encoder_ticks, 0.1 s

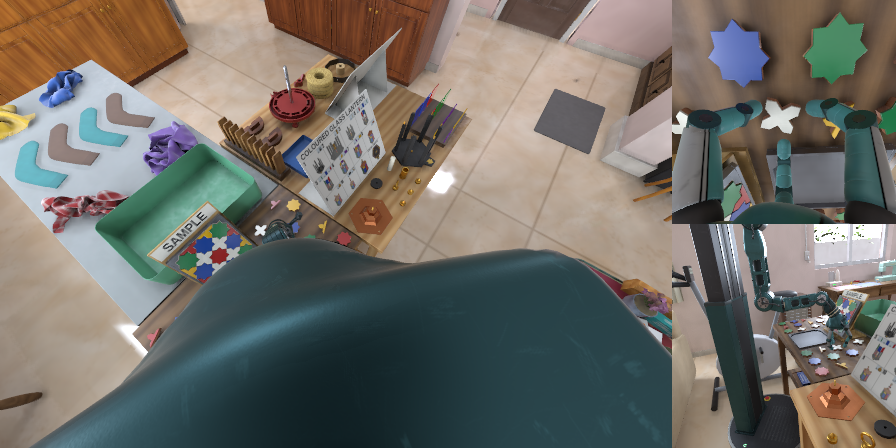R joints -9 -6 102 -10 -57 -164, 410 39 30, 0 0 -100, -100 7 0, 60, tips 0 -38 152, 33 19 152, -33 19 152. Torso joints 739. Base. Camera 84 -24 850, 37 -16 -91, -40 -92 0
1942,1980,3204,1935,1402,180,60,0,-38,152,33,19,152,-33,19,152,739,0,0,2048

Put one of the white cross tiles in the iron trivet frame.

1944,1980,3174,1932,1432,185,55,0,-36,152,32,18,152,-32,18,152,739,0,0,2048
